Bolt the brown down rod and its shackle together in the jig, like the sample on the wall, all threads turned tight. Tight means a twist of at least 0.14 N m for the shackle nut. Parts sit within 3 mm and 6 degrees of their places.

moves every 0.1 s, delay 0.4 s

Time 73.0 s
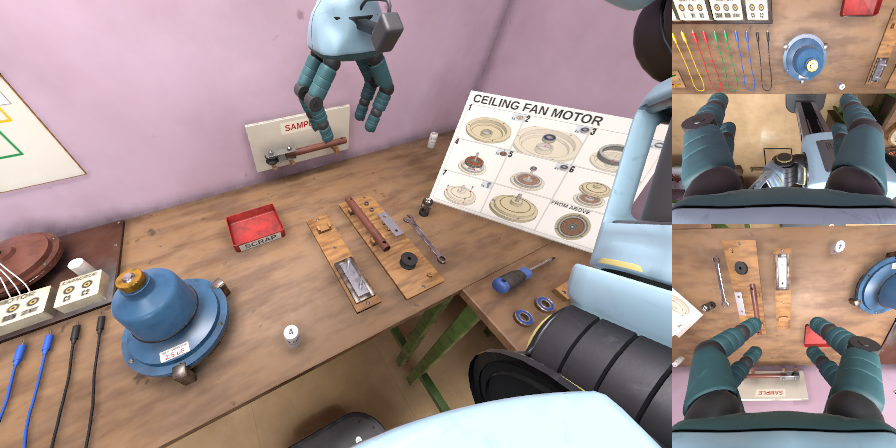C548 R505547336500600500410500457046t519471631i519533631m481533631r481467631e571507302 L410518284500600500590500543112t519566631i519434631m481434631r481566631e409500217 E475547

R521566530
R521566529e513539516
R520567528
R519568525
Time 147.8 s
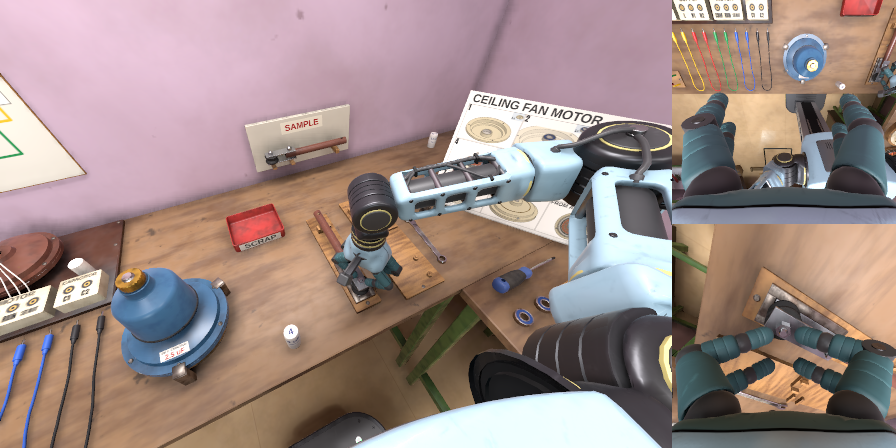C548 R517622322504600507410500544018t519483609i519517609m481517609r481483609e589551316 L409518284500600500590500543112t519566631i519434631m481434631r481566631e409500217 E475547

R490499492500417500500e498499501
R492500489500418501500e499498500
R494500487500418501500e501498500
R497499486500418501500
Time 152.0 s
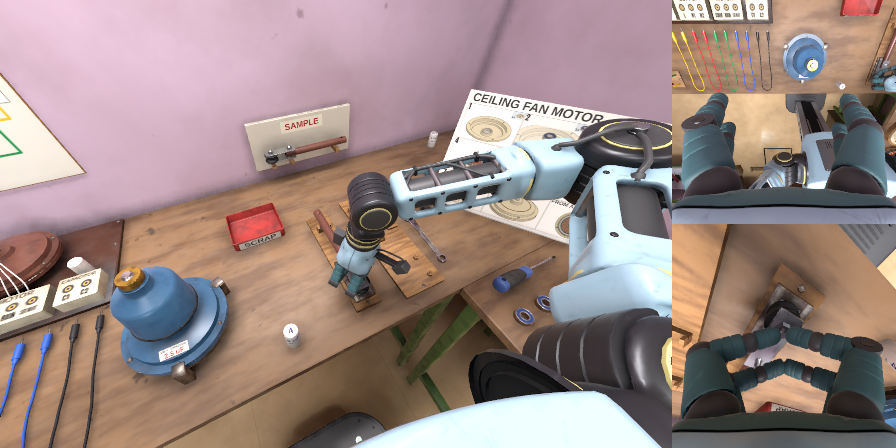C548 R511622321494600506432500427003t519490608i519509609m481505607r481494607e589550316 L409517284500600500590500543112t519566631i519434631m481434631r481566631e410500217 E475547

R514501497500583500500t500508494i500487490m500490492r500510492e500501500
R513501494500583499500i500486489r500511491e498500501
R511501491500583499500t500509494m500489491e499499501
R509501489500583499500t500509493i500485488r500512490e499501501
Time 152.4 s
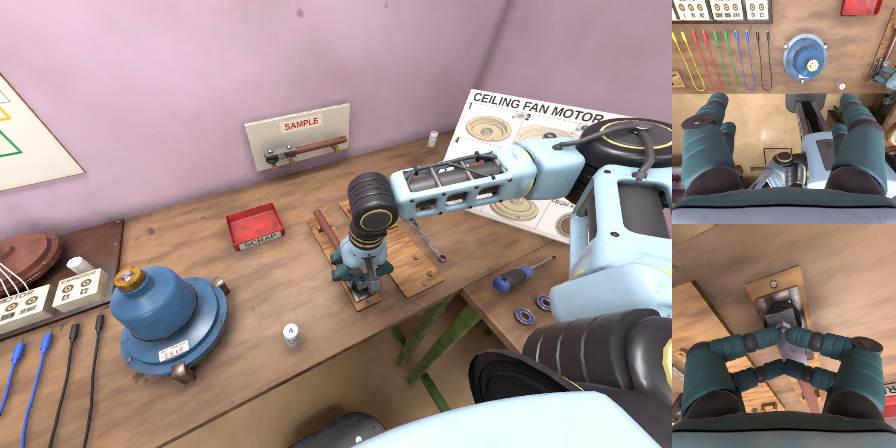C548 R515621322500600508400500506003t519490608i519509609m481505607r481495607e589550316 L409517284500600500590500543112t519566631i519434631m481434631r481566631e410500217 E475547

R507501488500583499500e498502501
R504501486500583499500e498502501
R501501486500583499500e499503501
R498501486500583499500e498502501
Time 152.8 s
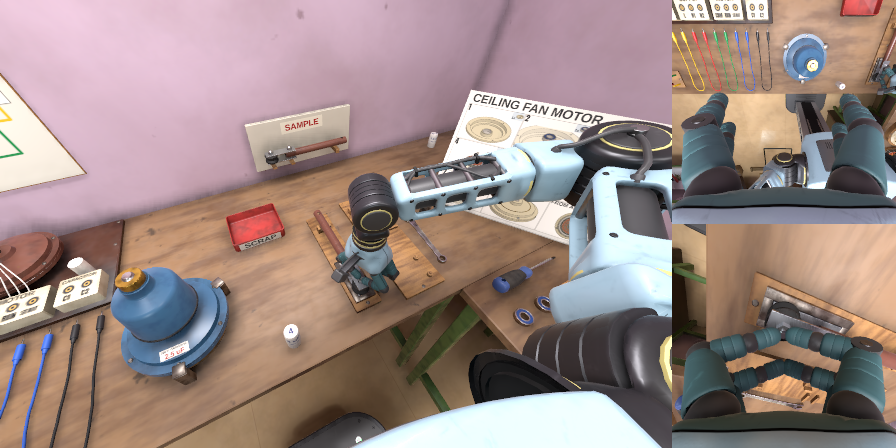C548 R518622320507600505441500581003t519490608i519509609m481505607r481495607e590551316 L409517284500600500590500543112t519566631i519434631m481434631r481566631e410500217 E475547

R496501487500579499500
R495501490500567499500
R496500492500550500500
R497500495499531500500
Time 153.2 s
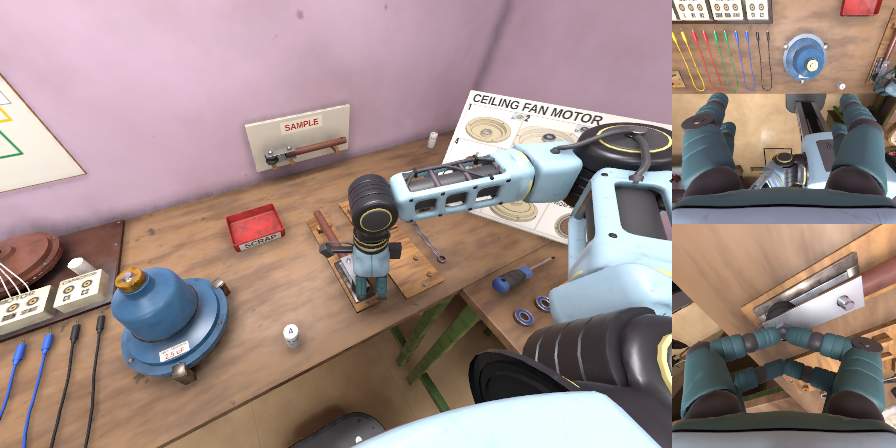C548 R519622316508600498525500597003t519490608i519509609m481505607r481495607e590551316 L409518284500600500590500543112t519566631i519434631m481434631r481566631e410500217 E475547

hold
hold
hold
hold
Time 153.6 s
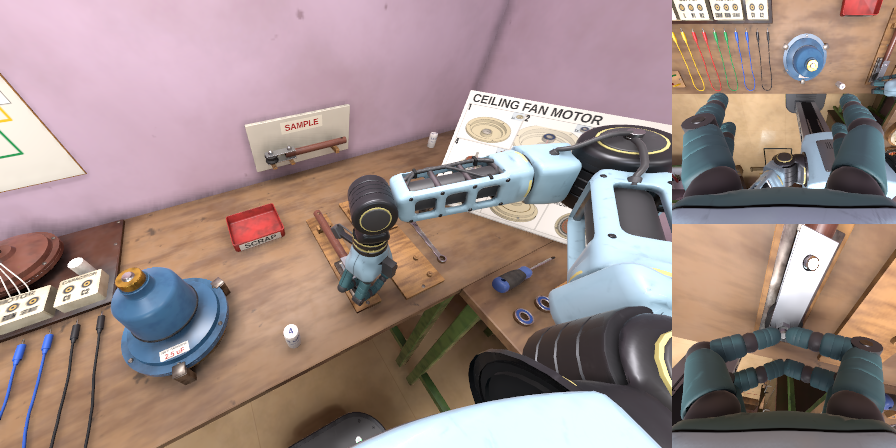C548 R518622314505600494576500565003t519490608i519509609m481505607r481495607e590552316 L409518284500600500590500543112t519566631i519434631m481434631r481566631e410500217 E475547

hold
Rt500506496i500490493m500492494r500508494
Rt500502499i500497499m500498499r500502499
Rt500498500i500502500m500502500r500498500
Rt500496500i500504500m500504500r500497500
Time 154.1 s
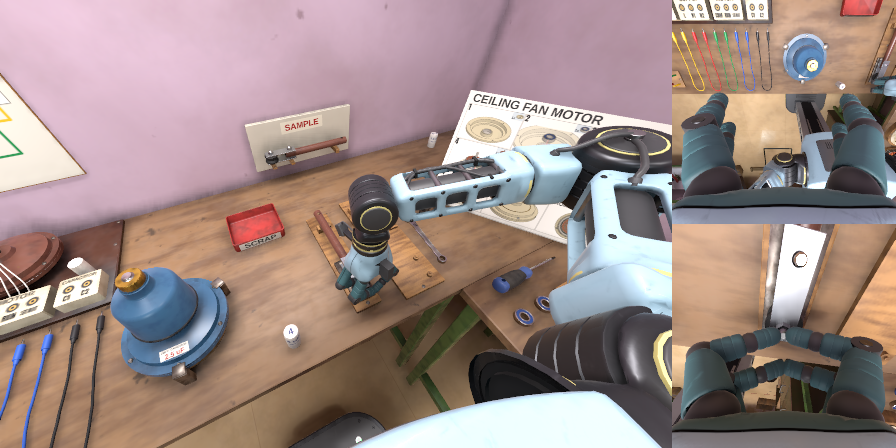C548 R518622313505600493580501560003t519490608i519509609m481506608r481494608e590552316 L410518284500600500590500543112t519566631i519434631m481434631r481566631e410500217 E475547

Rt500493500i500507500m500508499r500492499
Ri500508500m500508500r500491500
Ri500505500m500507501r500493501
Rt500499500i500502500r500496501
R501500500501497500500t500500501r500498501
R502500501501487500500m500501501
R504500502500472500500
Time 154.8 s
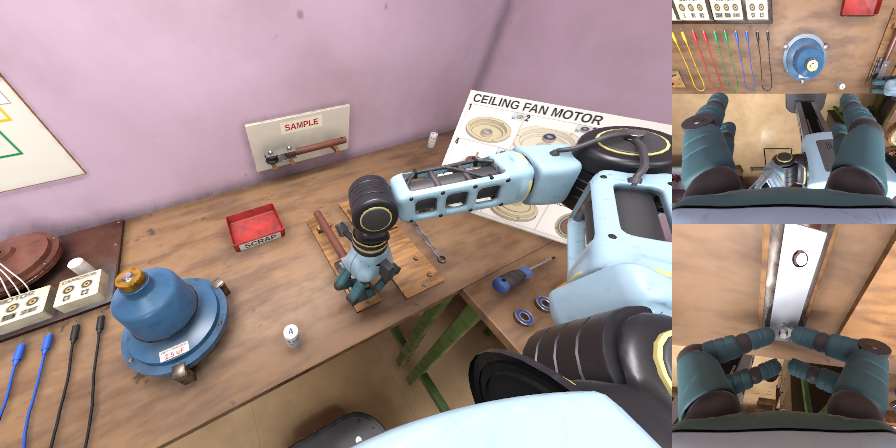C548 R518622313505600492580501561015t519484608i519515609m481512607r481488607e590552316 L409518284500600500590500543112t519566631i519434631m481434631r481566631e410500217 E475547

R505499505500453500500e497497501
R505499508500436500500e498496501
R504499511500425500500e499496501
R503499512500420500500e500497500
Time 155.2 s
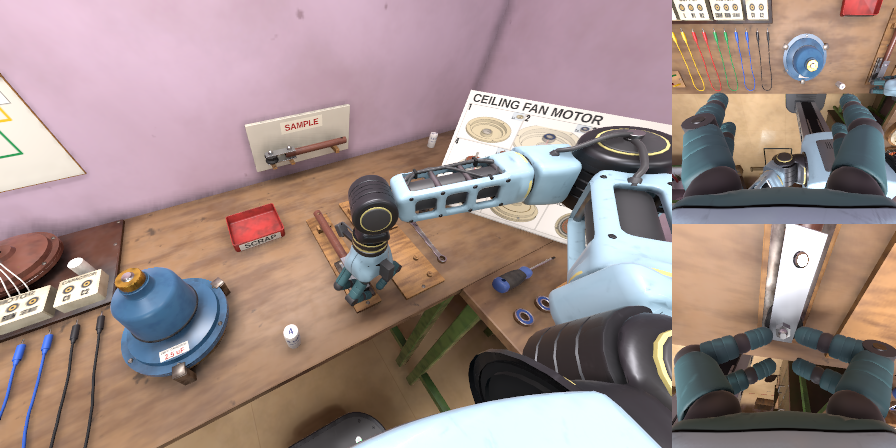C548 R518622313505600493577500563018t519483609i519517609m481516608r481484609e590552316 L410518284500600500590500543112t519566631i519434631m481434631r481566631e410500217 E475547

R500499513500418500500e498498501
R497499512500418500500e498498501
R494499511500418501500e500498500
R492500509500418501500e500498500
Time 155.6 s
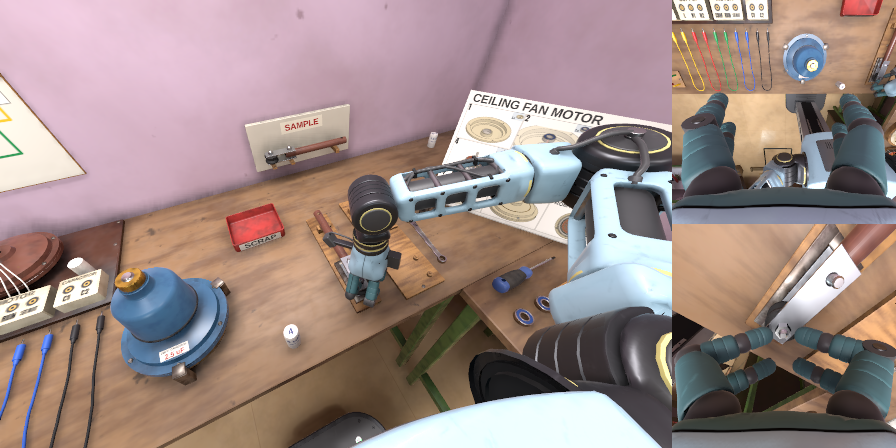C548 R519622316508600497530500595018t519483609i519517609m481516609r481484609e589551316 L409517284500600500590500543112t519566631i519434631m481434631r481566631e410500217 E475547

R490499507501417501500e499499500
R489499505501417500500e498498501
R488499502501417500500e498499501
R487500499500418500500e498499501
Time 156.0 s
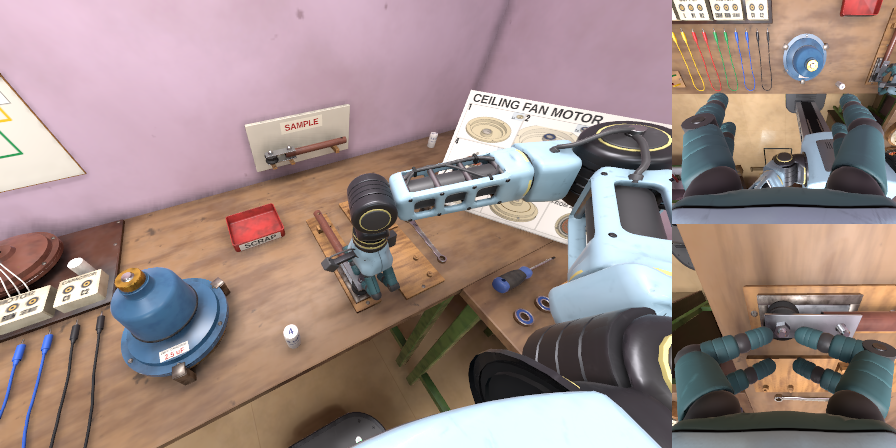C548 R519622320507600504446500584018t519483609i519517609m481516609r481484609e589551316 L409517284500600500590500543112t519566631i519434631m481434631r481566631e410500217 E475547

R487500496500418500500e498500501
R488499494500418501500
R490499491500417501500
R492499489500417501500e499499500
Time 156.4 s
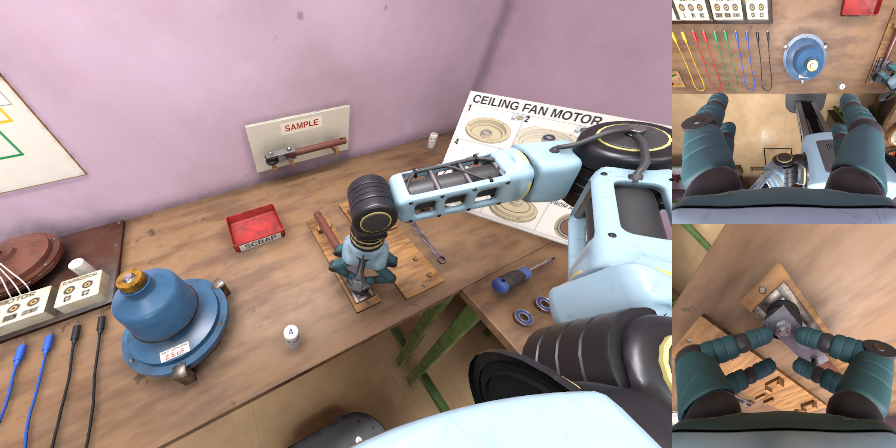C548 R515623322501600509401500512018t519483609i519517609m481516609r481484609e589551316 L409518284500600500590500543112t519566631i519434631m481434631r481566631e409500216 E475547

R494499487500417501500e500498500
R497499487500417501500e499498500
R500500486500418501500
R503500486500418501500
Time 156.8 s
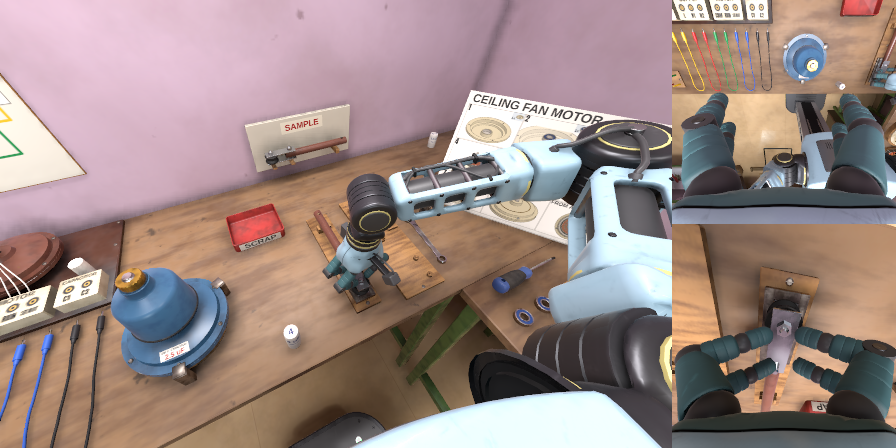C548 R511622321494600506427500432018t519483609i519517609m481516609r481484609e589551316 L410518284500600500590500543112t519566631i519434631m481434631r481566631e409500217 E475547

R505501487500418501500e498500501
R507500489500421501500e498499501
R507500491500433501500
R507500494500449500500
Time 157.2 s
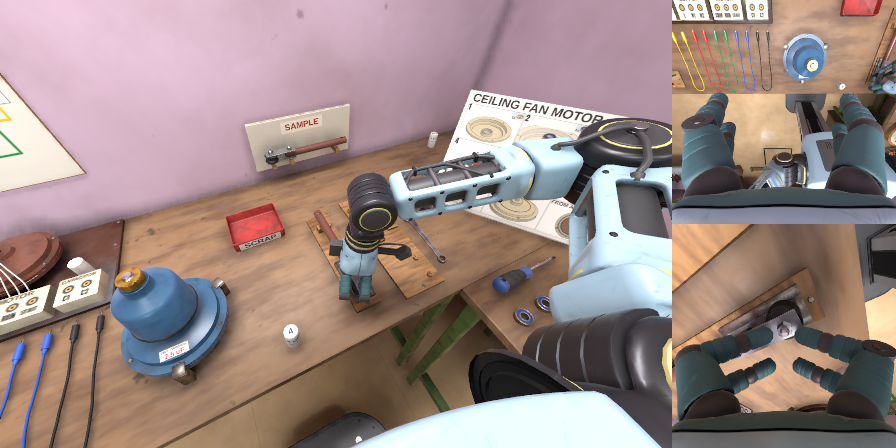C548 R510622317491600499506500400018t519483609i519517609m481516609r481484609e589550316 L409517284500600500590500543112t519566631i519434631m481434631r481566631e410500217 E475547

R504500496500469500500
hold
hold
hold
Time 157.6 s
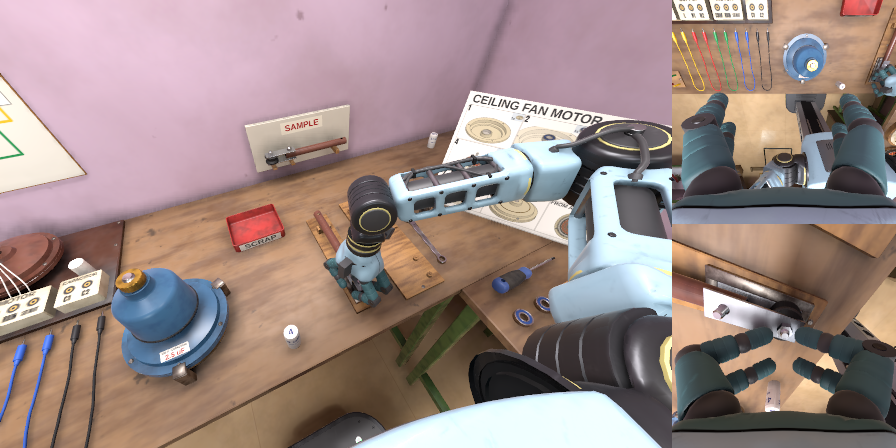C548 R511623313494600493578500438018t519483609i519517609m481516609r481484609e589551316 L410518284500600500590500543112t519566631i519434631m481434631r481566631e409500216 E475547

hold
hold
Rt500505500i500495500m500495500r500505500
hold
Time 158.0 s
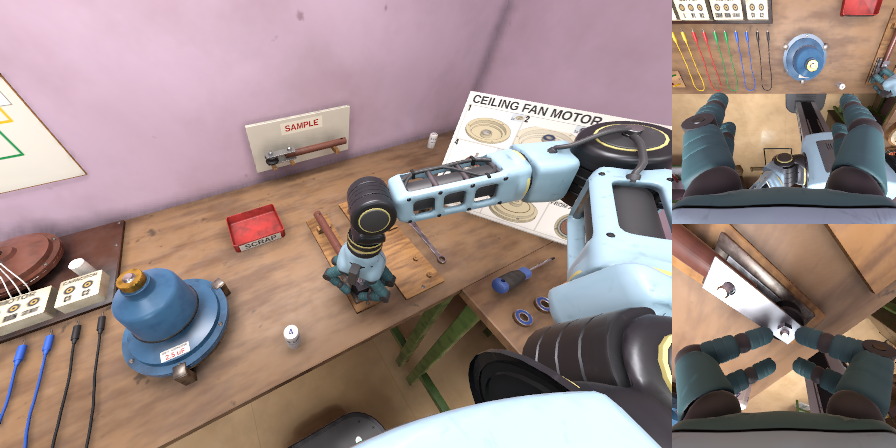C548 R512623313497600491592500461018t519483609i519517609m481516609r481484609e589551316 L409518284500600500590500543112t519566631i519434631m481434631r481566631e409500216 E475547

Rt500505500m500495500
Rt500505500i500495500m500495500r500505500
Rt500505500i500495500m500495500r500505500
Rt500500499i500501500m500495500
Rt500499499m500495500r500505500
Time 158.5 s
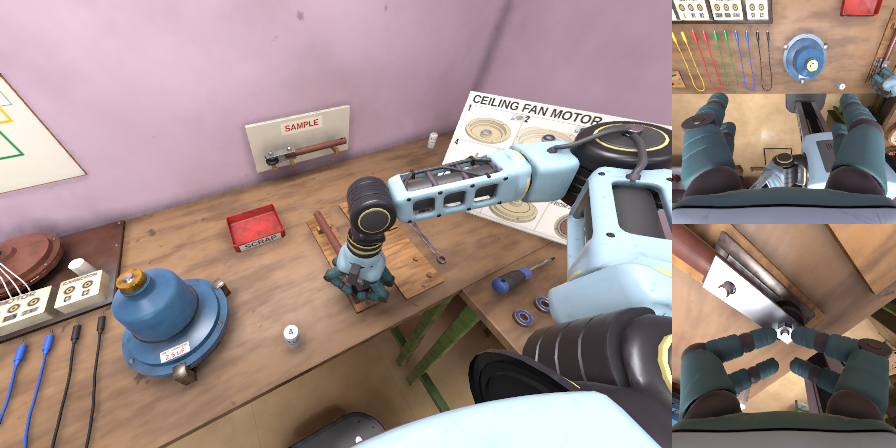C548 R512623313497600491592500461009t519488609i519513609m481512609r481488609e589551316 L409518284500600500590500543112t519566631i519434631m481434631r481566631e409500216 E475547

R501501499t500502499i500498499m500499499r500501499
R500500500500503500500t500504499i500495498m500498497r500503498
R499500500500512500500
R497501501500526500500r500502498
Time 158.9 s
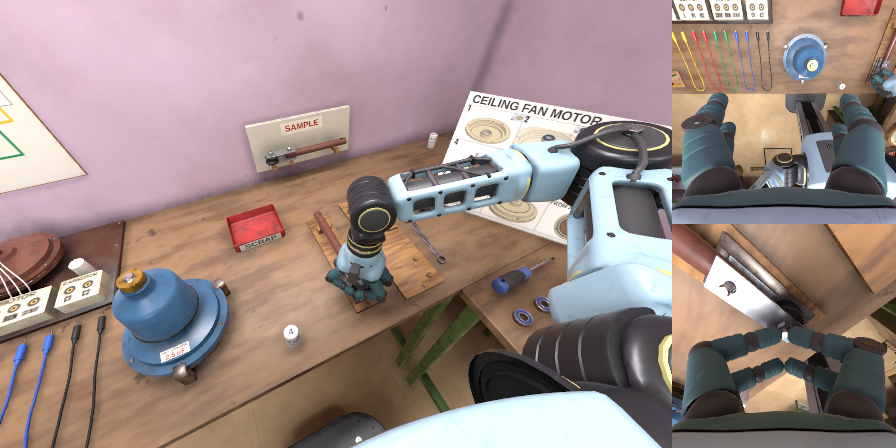C548 R512623313497600492592500461005t519490609i519511609m481507609r481492609e589551316 L409518284500600500590500543112t519566631i519434631m481434631r481566631e409500217 E475547

R495501504500545500500t500503498i500495497m500497498r500503498
R494501507500562500500t500504498i500494497m500496498e501499499
R494501509500573500500m500496497r500504497e499498500
R495501511500578500500t500504497i500493496m500495497e499498500
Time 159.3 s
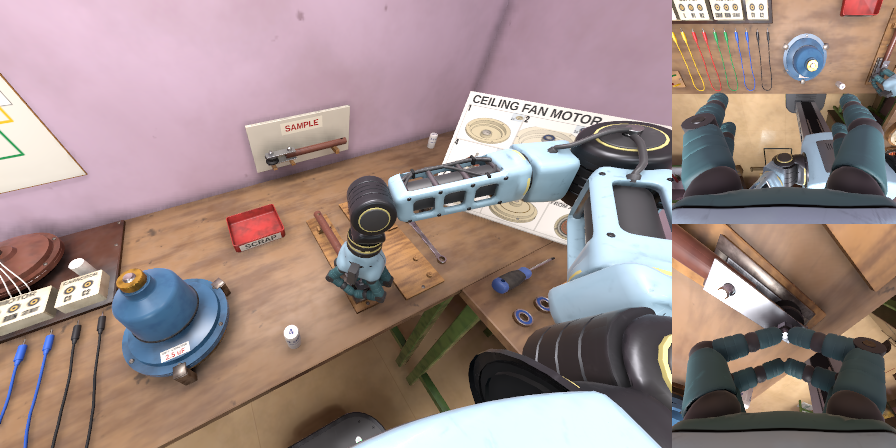C548 R512623313496600492588500452003t519491609i519511608m481507608r481494608e589551316 L409518284500600500590500543112t519566631i519434631m481434631r481566631e409500217 E475547

R497501512500579500500e501499500
R500501512501580500500t500505496i500492495m500494496r500505496
R502501512501580500500
R505501511500580500500t500506496i500490494m500494495r500506495
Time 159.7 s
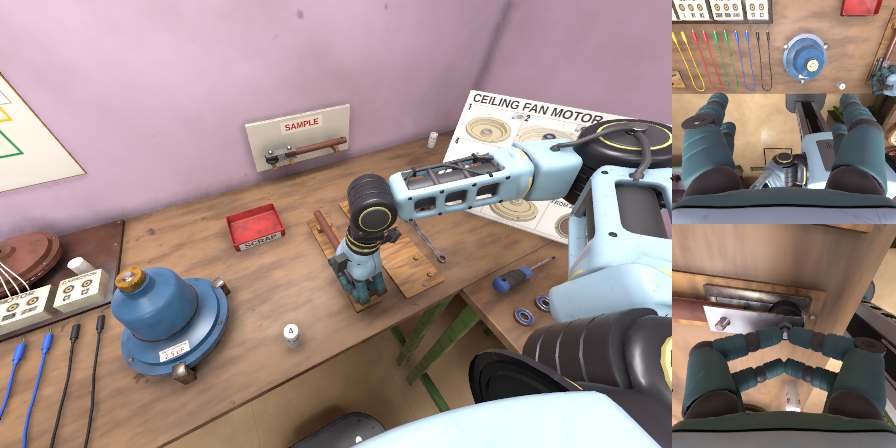C548 R510622315492600496547500412003t519491609i519511609m481506608r481494608e589550316 L410518284500600500590500543112t519566631i519434631m481434631r481566631e410500217 E475547

R507501510500580500500e501500500
R510501509500580500500t500507495i500489493m500493494r500507494e500499500
R511501506501580500500e501499500
R512501504501581500500t500508495i500488492m500492494r500508494
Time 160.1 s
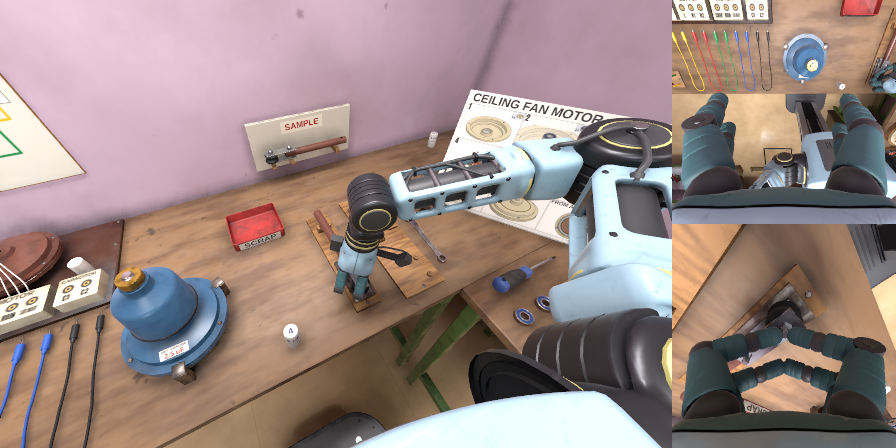C548 R510622319492600503465500406003t519491609i519511608m481505608r481494607e589550316 L409517284500600500590500543112t519566631i519434631m481434631r481566631e410500217 E475547

R513501501501580500500
R513501499500580500500t500508494i500487491m500491493r500509493e500501500
R512501496500580500500e500500500
R511501494500580499500t500509493i500486490m500490492r500510492e500500501
